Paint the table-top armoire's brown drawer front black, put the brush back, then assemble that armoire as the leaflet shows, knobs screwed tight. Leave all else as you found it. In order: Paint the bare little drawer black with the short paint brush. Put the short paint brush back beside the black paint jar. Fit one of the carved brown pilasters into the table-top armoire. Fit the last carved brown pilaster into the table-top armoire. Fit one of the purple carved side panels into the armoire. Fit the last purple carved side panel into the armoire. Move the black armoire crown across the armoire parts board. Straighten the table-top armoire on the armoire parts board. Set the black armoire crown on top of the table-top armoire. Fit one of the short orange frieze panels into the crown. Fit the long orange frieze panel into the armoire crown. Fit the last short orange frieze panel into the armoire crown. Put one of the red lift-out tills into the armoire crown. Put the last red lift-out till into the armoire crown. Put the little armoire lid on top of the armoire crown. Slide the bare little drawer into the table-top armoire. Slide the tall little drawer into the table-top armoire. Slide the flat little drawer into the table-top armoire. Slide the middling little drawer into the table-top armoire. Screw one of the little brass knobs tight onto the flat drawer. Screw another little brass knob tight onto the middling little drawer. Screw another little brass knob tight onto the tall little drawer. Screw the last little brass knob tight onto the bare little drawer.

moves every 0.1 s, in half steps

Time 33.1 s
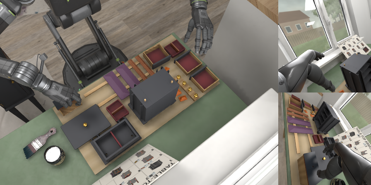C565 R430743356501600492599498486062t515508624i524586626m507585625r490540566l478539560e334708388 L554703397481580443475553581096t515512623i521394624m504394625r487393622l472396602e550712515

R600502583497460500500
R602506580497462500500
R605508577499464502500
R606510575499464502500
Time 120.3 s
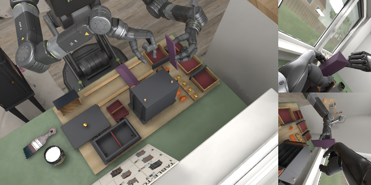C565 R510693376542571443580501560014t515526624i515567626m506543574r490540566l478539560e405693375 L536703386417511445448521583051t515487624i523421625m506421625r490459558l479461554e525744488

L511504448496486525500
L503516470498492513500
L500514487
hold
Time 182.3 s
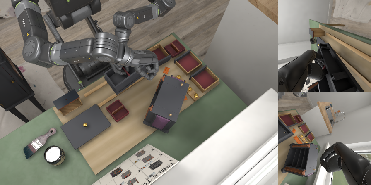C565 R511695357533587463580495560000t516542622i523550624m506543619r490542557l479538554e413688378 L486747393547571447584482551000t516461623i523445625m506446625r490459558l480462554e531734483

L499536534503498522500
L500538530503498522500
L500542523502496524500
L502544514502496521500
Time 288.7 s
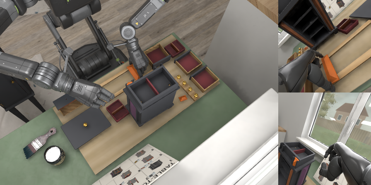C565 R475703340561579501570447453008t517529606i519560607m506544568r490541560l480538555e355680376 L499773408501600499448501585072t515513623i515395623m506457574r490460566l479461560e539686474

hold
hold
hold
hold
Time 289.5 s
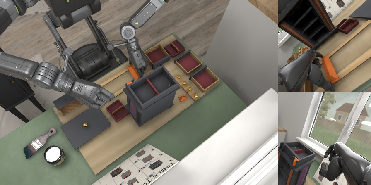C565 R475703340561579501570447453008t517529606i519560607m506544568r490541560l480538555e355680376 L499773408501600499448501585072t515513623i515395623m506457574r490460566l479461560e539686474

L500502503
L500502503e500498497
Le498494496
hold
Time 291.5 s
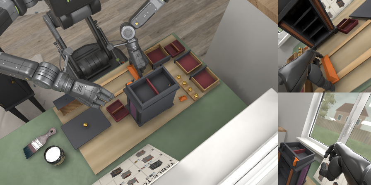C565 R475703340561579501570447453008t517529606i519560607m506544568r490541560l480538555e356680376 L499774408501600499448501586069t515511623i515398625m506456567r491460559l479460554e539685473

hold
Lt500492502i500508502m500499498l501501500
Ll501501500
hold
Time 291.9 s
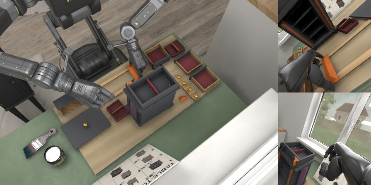C565 R475703340561579501570447453008t517529606i519560607m506544568r490541560l480538555e356680376 L499774408501600499448501586070t515512623i515398625m506456564r490459558l479460553e539685473

Ll501501500
hold
hold
hold
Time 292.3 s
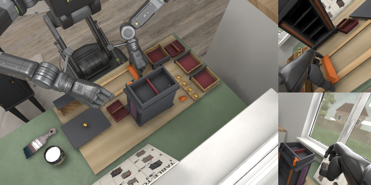C565 R475703340561579501570447453008t517529606i519560607m506544568r490541560l480538555e356680376 L499774408501600499448501585070t515512623i515398625m506456564r490459558l479461553e539685473

hold
hold
hold
L500490503
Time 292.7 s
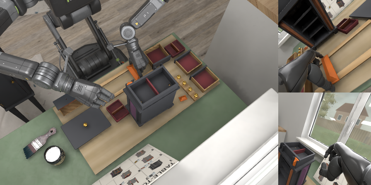C565 R475703340561579501570447453008t517529606i519560607m506544568r490541560l480538555e356680376 L499774408501600499448501586070t515512623i515398625m506456564r490459558l479461553e539685473

L500482503
L500484500
hold
hold
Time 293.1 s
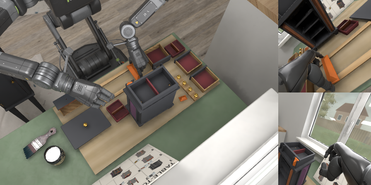C565 R475703340561579501570447453008t517529606i519560607m506544568r490541560l480538555e355680376 L499772408501600499448501585070t515512623i515398625m506456564r490459558l479461553e539684474

L500496503
hold
hold
hold
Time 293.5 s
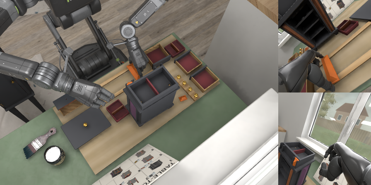C565 R475703340561579501570447453008t517529606i519560607m506544568r490541560l480538555e355680376 L499771408501600499448501586070t515512623i515398625m506456564r490459558l479461553e539684474

L502486501
L500472500498502499500
L498454496497510490500
L494444491497520480500e486452492
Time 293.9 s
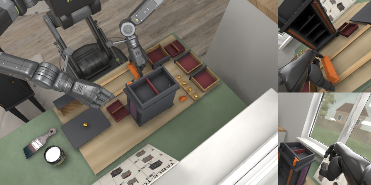C565 R476703340561579501570447453008t517529606i519560607m506544568r490541560l480538555e355680376 L499766407503600498451503587070t515512623i515398625m506456564r490459558l479461553e539680474

L491438486497526470500
L490438483497530465500
L492438481497532465500
L493440480497532465500e470446487
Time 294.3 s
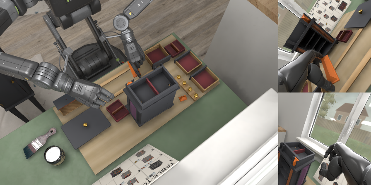C565 R475703340561579501570447453008t517529606i519560607m506544568r490541560l480538555e355680376 L498754403525596493472514595070t515512623i515398625m506456564r490459558l479461553e534669471

L496440479495532464500
L497438480495532461500
L499438482493532462500
L499438482495532464500e476452505
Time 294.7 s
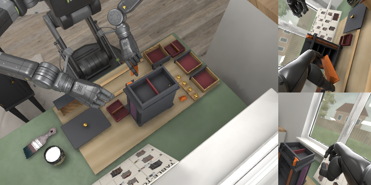C565 R475703340561579501570447453008t517529606i519560607m506544568r490541560l480538555e355681376 L498741398547586481500522598070t515512623i515398625m506456564r490459558l479461553e528659470

L500436480495530464500e475450506
L503436480493530462500e477452510
L506438479493530462500
L508436479492530461500
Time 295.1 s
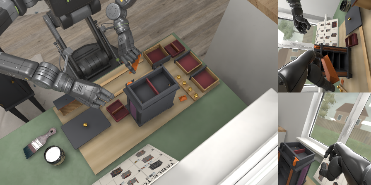C565 R475703340561579501570447453008t517529606i519560607m506544568r490541560l480538555e356680376 L499727392563569465528522594070t515512623i515398625m506456564r490459558l479461553e523649473

L510438477492530461500e504484521
L512440477492530461500e515494524
L515446476492528461500e525508524
L515450476489528462500e524512521
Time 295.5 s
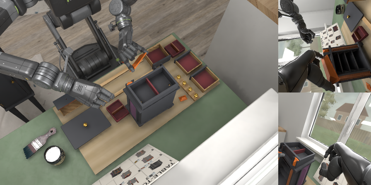C565 R475703340561579501570447453008t517529606i519560607m506544568r490541560l480538555e356680376 L502714386570547447552516584070t515512623i515398625m506456564r490459558l479461553e526647477

L514460475489528462500e531524519
L515464474487528460500e531528516
L515472474487528460500e533540513
L515480474487526460500e532538511
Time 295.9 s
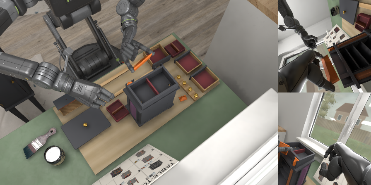C565 R475703340561579501570447453008t517529606i519560607m506544568r490541560l480538555e356680376 L504706379568522430571504570070t515512623i515398625m506456564r490459558l479461553e532652481

L514490475486524462500e525534507
L510498477485524466500e523540502
L506506482488520473500e526550502
L507508488492512481500e520544500
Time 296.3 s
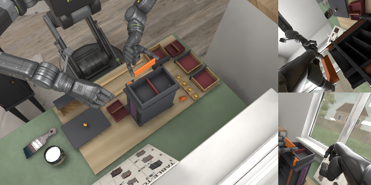C565 R475703340561579501570447453008t517529606i519560607m506544568r490541560l480538555e355680376 L506705373558500419581492558070t515512623i515398625m506456564r490459558l479461553e537661482

L504506495494506491500e513524502
hold
hold
hold
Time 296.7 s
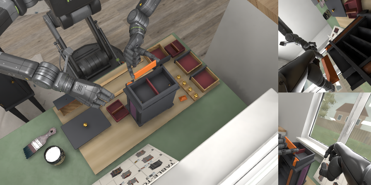C565 R475703340561579501570447453008t517529606i519560607m506544568r490541560l480538555e355680376 L506705372556495417582490556070t515512623i515398625m506456564r490459558l479461553e538664482

L500498503
hold
hold
hold
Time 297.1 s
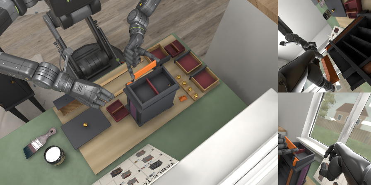C565 R475703340561579501570447453008t517529606i519560607m506544568r490541560l480538555e355680376 L506706372556495417582490556070t515512623i515398625m506456564r490459558l479461553e538664482

hold
hold
hold
L502506501501504498500
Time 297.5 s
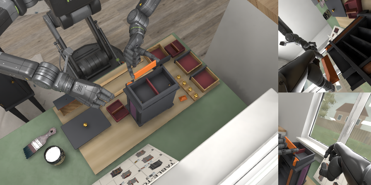C565 R475703340561579501570447453008t517529606i519560607m506544568r490541560l480538555e355680376 L506706372556495417582490556070t515512623i515398625m506456564r490459558l479461553e538664482

L504514501502508497500
L504512498502506497500
L499504494501504498500
L494502495499502502500
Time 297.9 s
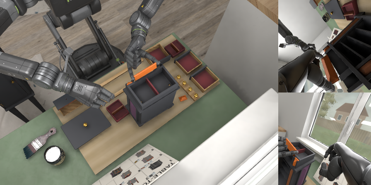C565 R476703340561579501571447453008t517529606i519560607m506544568r490541560l480538555e355680376 L506708371552496415584487552070t515512623i515398625m506456564r490459558l479461553e539666482

L494504501496500505500
L499508504494500508500
L504510505493500510500
L504512505494500508500
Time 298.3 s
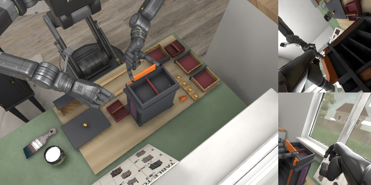C565 R475703340561579501570447453008t517529606i519560607m506544568r490541560l480538555e355680376 L506710371552495415585493553070t515512623i515398625m506456564r490459558l479461553e541671481

L502508504494500508500
L501504506
hold
hold
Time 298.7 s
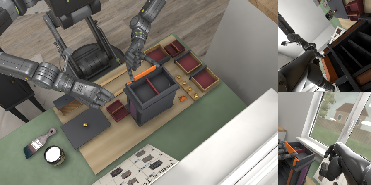C565 R475703340561579501570447453008t517529606i519560607m506544568r490541560l480538555e355680376 L506711371553495415585498553070t515512623i515398625m506456564r490459558l479461553e542674482

hold
hold
L500504503500498500500
L500508503500496500500
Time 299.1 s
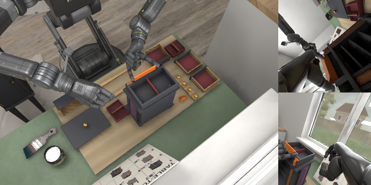C565 R475703340561579501570447453008t517529606i519560607m506544568r490541560l480538555e355680376 L506712371553495415585498553070t515512623i515398625m506456564r490459558l479461553e542674481

L498506503
hold
hold
hold
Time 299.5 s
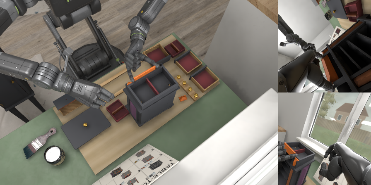C565 R475703340561579501570447453008t517529606i519560607m506544568r490541560l480538555e355680376 L506713371554495416584497554070t515512623i515398625m506456564r490459558l479461553e541675481

hold
Lt500494502i500506502l500500501
Lt500498501i500502501
Lt500501500i500499500l501500500
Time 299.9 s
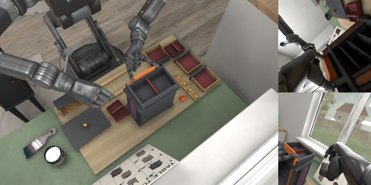C565 R475703340561579501570447453008t517529606i519560607m506544568r490541560l480538555e355680376 L506713371554495416584497554071t515512623i515397625m506456564r490459558l479461554e541675481

Lt500501500l501500500
Lt500501499i500498499
Lt500502499i500498499
Lt500503499i500496498m500500502r500500501l500500501
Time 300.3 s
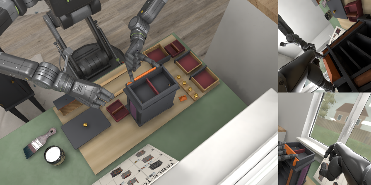C565 R475703340561579501570447453008t517529606i519560607m506544568r490541560l480538555e355680376 L506713371554495416584497554072t515514622i515398625m506456564r490459558l479461553e541675481

Lt500501500i500495498m500501505r500500504l500500503
L501496506t500498501m500500506
L490486520i500497499m500500506r500500504
L479476534t500497501m500500505r500500504l500500502
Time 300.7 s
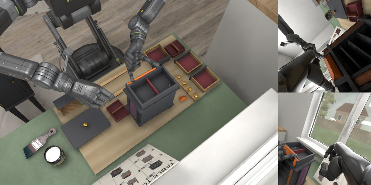C565 R475703340561579501570447453008t517529606i519560607m506544568r490541560l480538555e355680376 L505712373554495416584497554073t515514622i515397624m506456570r490459562l479461556e542674481

L475476539r500500502e499476512
L480482533m500500502r500500502l500500502e498480509
L489490522m500500501
Lr500500501l501500502
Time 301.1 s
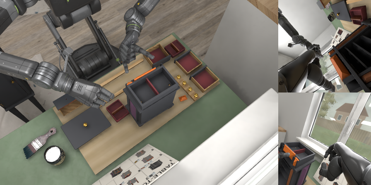C565 R475703340561579501571447453008t517529606i519560607m506544568r490541560l480538555e355680376 L501709379554495416584497554071t515512623i515395624m506456574r490460565l478461558e542671484

Lr500500501
hold
hold
hold
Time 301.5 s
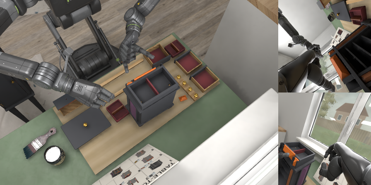C565 R475703340561579501570447453008t517529606i519560607m506544568r490541560l480538555e355680376 L501709379554495416584497554071t515512623i515395624m506456574r490460566l479461560e542670484

hold
hold
hold
hold
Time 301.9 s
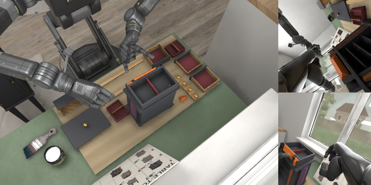C565 R475703340561579501570447453008t517529606i519560607m506544568r490541560l480538555e355680376 L501709379554495416584497554071t515512623i515395624m506456574r490460566l479461560e542670484

L527484521501494498500t500490501i500506501
L557474541507488498500t500484501i500511501e515466556
L579468555515476496500t500485501i500512501e511450568
L588472556525462497500t500487500i500508499e501446558
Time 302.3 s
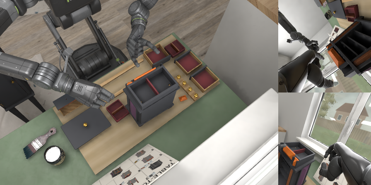C565 R476703340561579502571447453008t517529606i519560607m506544568r490541560l480538555e355680376 L512705386561499421579493561052t515498624i515407626m506456574r490460566l479461560e544665493

L586484545534454498500t500487500i500509499e491450536
L582498534539452502500t500486500i500511500e481444516
L579518522543458510500t500487500i500513500e483462502
L580532513544464518500t500490500i500513500e494486501
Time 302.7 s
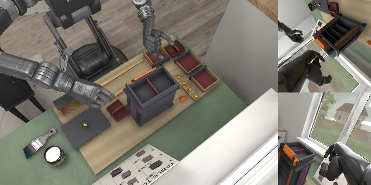C565 R475703340561579501570447453008t517529606i519560607m506544568r490541560l480538555e355680376 L530705394582517446557475578031t515483624i515419625m506456574r490460566l479461560e541655498

L577552501540478533500t500492500i500512500e504508501
L573566490535492544500t500492500i500512500e512524501
L562570481525504549500t500491500i500512500e519540502
L548570476517512548500t500490500i501512500e524560495
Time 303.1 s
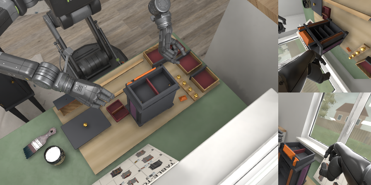C565 R476703340561579501571447453008t517529606i519560607m506544568r490541560l480538555e356680376 L545720392577552462558470575013t515473624i515434626m506456574r490460566l479461560e544660498

L541572469509516547500t500491500i501506500e526580489
L536578462503518545500t500497500i501504500e527618481
L532588454503518542500i500503499e517640470
L530600450502518537500t501496498i501508498m500500499r500500498l500499498
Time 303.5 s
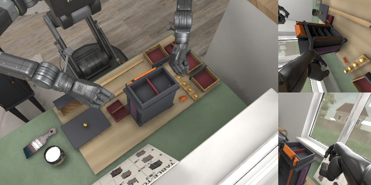C565 R475703340561579501571447453008t517529606i519560607m506544568r490541560l480538555e355680376 L552738383551575458574487567003t515467624i516441625m506456574r490460566l479461560e548682494

L524602445500516530500t500500499i499500500m500500501r500501500l500499500
L517598448498512519500t500496499i500502499m500500499r500500499l500500499
L513584457497506510500t500495499i500503499m500500497r500500497l500500498
L509562472r500500497
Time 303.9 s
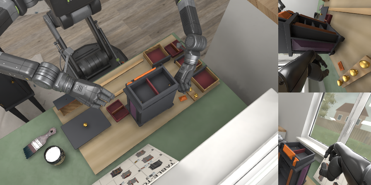C565 R476703340561579501571447453008t517529606i519560607m506544568r490541560l480538555e355680376 L555758372534582455580500560000t515463623i516445624m506456573r490460565l479461558e542704480

L506540485m500500497r500500497l501499497
L502516497t499504502i499494502m500501500r500500499l501500500
Li499494502m500500502r500500502l500500502
Lr500500502l500500502
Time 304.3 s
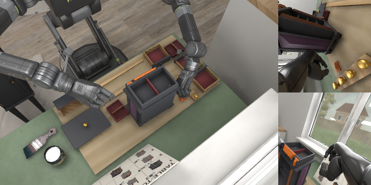C565 R475703340561579501570447453008t517529606i519560607m506544568r490541560l480538555e355680376 L556764370534582454580500560000t515463624i516443625m506457571r490460563l479461557e539708477

Lt500501500m500500502r500500502l500500502
Lm500500502r500500502
Ll500500501
hold
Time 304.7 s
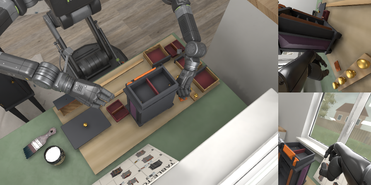C565 R475703340561579501570447453008t517529606i519560607m506544568r490541560l480538555e355680376 L556764370534582454580500560000t515464624i516441626m506456574r490460565l479461559e539708477

hold
hold
hold
L502496501
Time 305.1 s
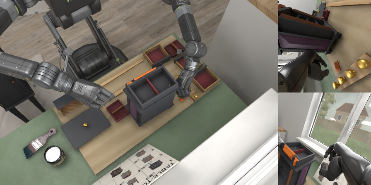C565 R475703340561579501570447453008t517529606i519560607m506544568r490541560l480538555e355680376 L556764370534582454580500560001t515464624i516441626m506456574r490460566l478461559e539708477

hold
L499496502
hold
hold
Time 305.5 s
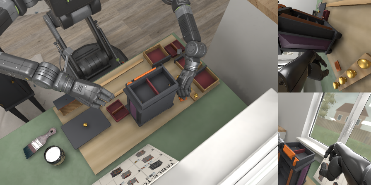C565 R476703340561579501571447453008t517529606i519560607m506544568r490541560l480538555e355680376 L556764370534582454580500560001t515464624i516441626m506456574r490460566l478461559e539708477

L503512492502506497500
L506526485505512494500
L501534486505512494500
L500528493
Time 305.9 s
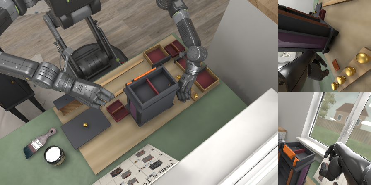C565 R476703340561579501571447453008t517529606i519560607m506544568r490541560l480538555e355680376 L557768367534582454583496555001t515464624i516441626m506456574r490460566l478461559e533710470

L499524502501502498500
L501520506
L499510504
hold
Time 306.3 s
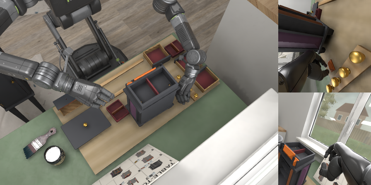C565 R475703340561579501571447453008t517529606i519560607m506544568r490541560l480538555e355680376 L557773367534582454584495554001t515464624i516441626m506456574r490460566l478461559e531713467

L500498503
hold
hold
L494496511499498502500
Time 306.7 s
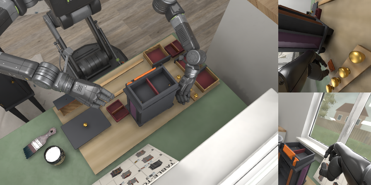C565 R475703340561579501570447453008t517529606i519560607m506544568r490541560l480538555e355680376 L557773367534582454584495554001t515464624i516441626m506456574r490460566l478461559e530713467

L486496522498494503500e537496543
L480498533496494502500e547494558
L475498539498496503500e541492559
L471496541e535490554
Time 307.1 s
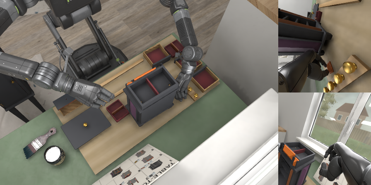C565 R476703340561579501571447453008t517529606i519560607m506544568r490541560l480538555e355680376 L554773372535582454582498557001t515464624i516441626m506456574r490460566l478461559e539711478

L467498543499498502500
L466498545
L467498547499498502500
L467498547
